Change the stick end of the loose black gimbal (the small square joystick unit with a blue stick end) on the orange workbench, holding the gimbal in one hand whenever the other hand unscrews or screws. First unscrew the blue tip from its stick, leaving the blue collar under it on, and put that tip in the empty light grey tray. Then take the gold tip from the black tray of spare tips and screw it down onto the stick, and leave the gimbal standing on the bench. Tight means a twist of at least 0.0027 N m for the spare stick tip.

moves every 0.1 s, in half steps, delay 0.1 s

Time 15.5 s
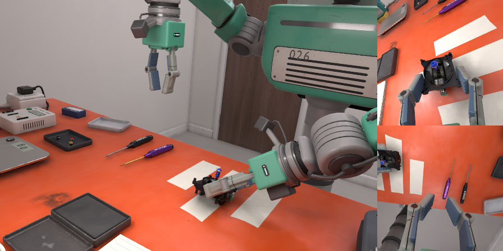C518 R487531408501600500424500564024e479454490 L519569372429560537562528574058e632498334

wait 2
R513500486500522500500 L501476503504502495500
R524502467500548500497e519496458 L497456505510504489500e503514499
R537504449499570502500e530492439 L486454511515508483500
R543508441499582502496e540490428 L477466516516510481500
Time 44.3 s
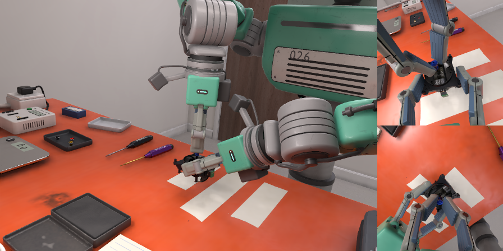C518 R507551380499600500488500599011e493462457 L509560378441556559572502570058e624511337

R501496503500376500500e472538503
R502496501500378500500
R502498501502378501500e478538499
R501498503502376501500
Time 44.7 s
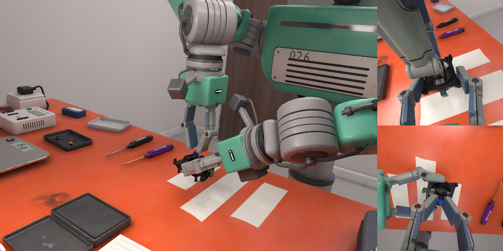C518 R507551380500600500415500553011e488469458 L509560378441556559572502570058e624511337

R501498503500376500500e482532501
R501498503500376500500
R501498503500378500500e485532500
R501498503500378500500
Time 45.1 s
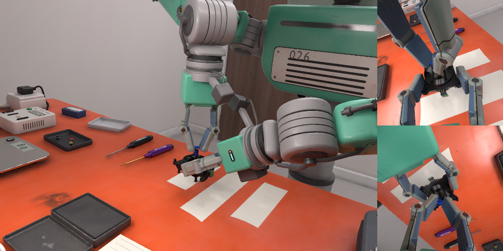C518 R507551380500600500406500467011e485474459 L509560378441556559572502570058e624511337

R501498503500376500500e487532499
R501498503500376500500
R502496501500378500500e493528497
R502496501499378502500
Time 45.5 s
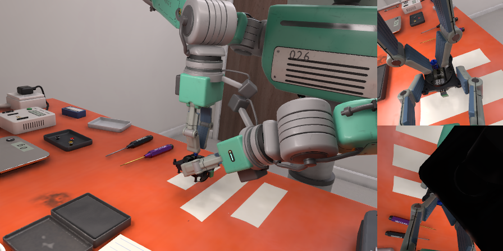C518 R507551380500600500467500406011e482479459 L509560378441556559572502570058e624511337

R504498502499376502500e493528497
R503498503500376500500
R501498503500376500500e495522497
R499498502500376500500e495524496
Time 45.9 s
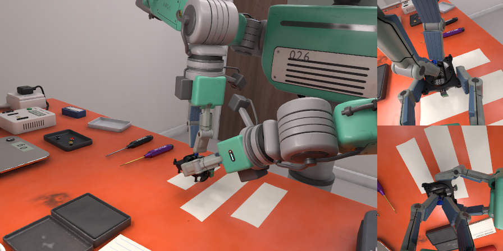C518 R507551380500600500553500415011e481483460 L509560378441556559572502570058e624511337

R502498501500376500500
R502498501500386500507e498520495
R501498503500426500500
R501498503499472502500
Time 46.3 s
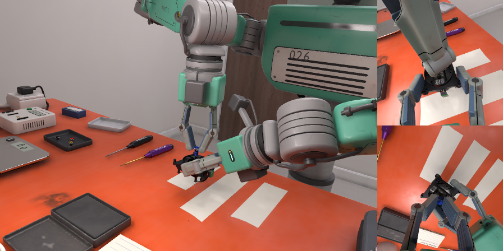C518 R507551380500600500598500482011e479486460 L509560378441556559572502570058e624511337

hold
R504496502500508500500
R502496501500550500500
R502496501500596500500e507492494
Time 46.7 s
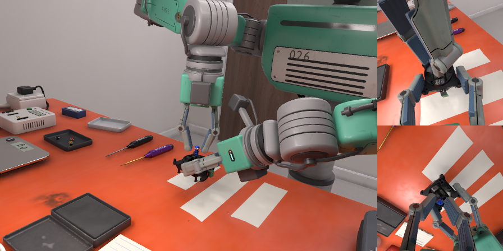C518 R507551380500600500598500482018e480485460 L509560378441556559572502570058e624511337

R502496501500618500500
R503496503500622500500e506492496
R501496503500624500500
R501496503500624500500e506490496
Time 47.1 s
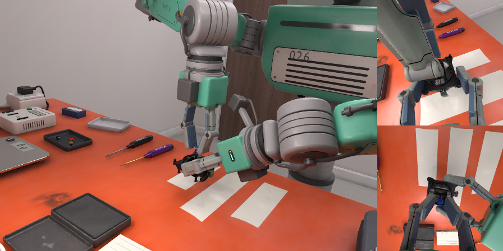C518 R507551380500600500552500415018e481482459 L509560378441556559572502570058e624511337

R502496501500624500500
R502496501498622499500e507490494
R502496501499624502500
R501498503500624500500e510488493
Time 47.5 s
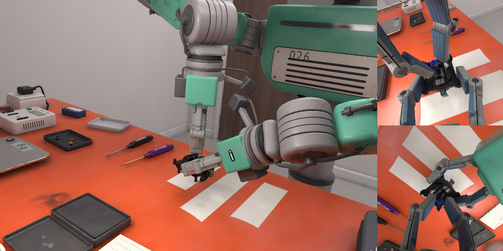C518 R507551380500600500466500406018e483478459 L509560378441556559572502570058e624511337

R502496501500624500500
R501498503500622500500e511484494
R502496501500624500500
R503498503500624500500e514482493
